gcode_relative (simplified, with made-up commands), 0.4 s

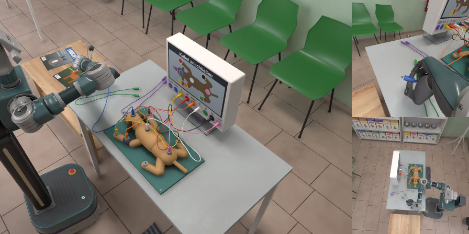R 536 140 72, 34 32 -88, 73 -68 3, 2, tips 18 34 106, 18 57 108, 7 45 63, -10 42 56, -22 42 51. Base. Camera 146 -1198 1209, 35 58 -74, 86 -51 0

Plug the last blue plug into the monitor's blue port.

G91 G1 X23.5 Y-47.1 Z74.5 A-1.0 B-3.1 C-7.0 S0.5
M100 (thumb) -0.2 -0.4 -0.5
M100 (index) -0.2 0.2 0.2
